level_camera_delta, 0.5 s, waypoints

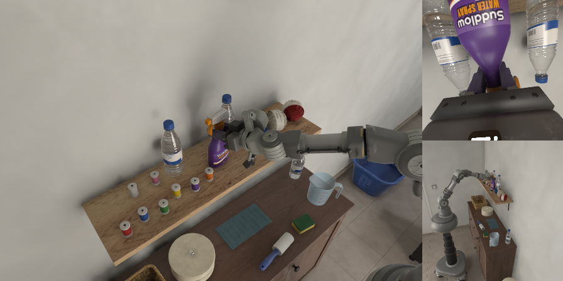R 16 638 738, -71 29 64, -67 0 -74, 32. Camera 2111, 0 68 73, 100 0 0

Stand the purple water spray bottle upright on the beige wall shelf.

R500499499499500500510
